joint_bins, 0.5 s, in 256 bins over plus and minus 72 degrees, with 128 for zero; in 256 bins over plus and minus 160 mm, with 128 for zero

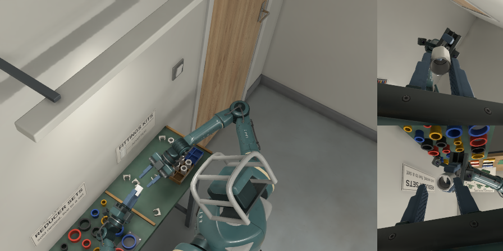R joints 100 52 -108 123 -91 22 -13, 438 -34 226, 30 77 -56, -95 22 -21, 41. L joints 44 41 -69 89 1 55 161, 443 31 199, -1 -94 34, 21 33 92, 29. Torso joints 476. Base. Camera -111 683 1764, 29 -55 -78, -83 -55 8

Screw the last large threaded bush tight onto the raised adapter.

129 130 127 125 142 133 27 96 128 128 128 128 128 128 128 57 128 128 128 128
